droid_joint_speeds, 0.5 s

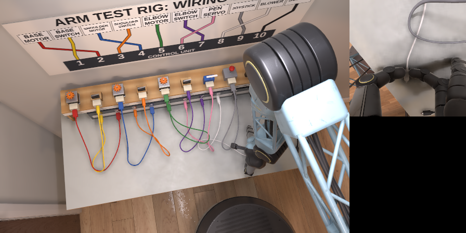R joints -13 65 -12 131 -26 -20 66, 460 -10 4, 4 -4 -100, 84 -54 6, 5, tips 0 -17 156, 30 113 167, 0 12 158, -30 115 165. Torso joints 765. Base. Camera 362 338 1157, 28 -8 -96, -27 -96 0

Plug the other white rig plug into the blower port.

[0.01, -0.06, 0.00, 0.03, -0.01, 0.03, -0.01, 1.00, 0.000, 0.008, -0.001, 0.000, -0.021, 0.013, 0.000, -0.007, -0.004, 0.000, -0.024, 0.015, 0.000, 0.000, 0.000, 0.000]
